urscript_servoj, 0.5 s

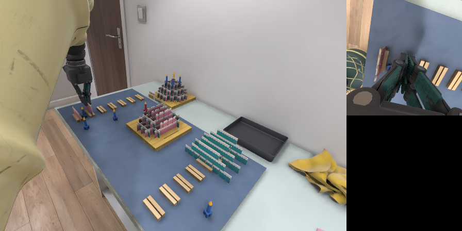R joints 126 -12 39 74 -29 -59 -9, 780 224 874, -1 0 -100, 85 -53 -1, 1. Torso joints 506. Camera 232 -288 1229, 83 18 -53, 25 -97 6
servoj([2.2050, -0.2113, 0.6828, 1.3002, -0.4977, -1.0234, -0.1484])
rq_move(252)
set_torso([0.506])

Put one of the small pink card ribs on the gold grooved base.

servoj([2.2469, -0.2008, 0.7014, 1.2839, -0.4748, -1.0799, -0.1628])
rq_move(255)
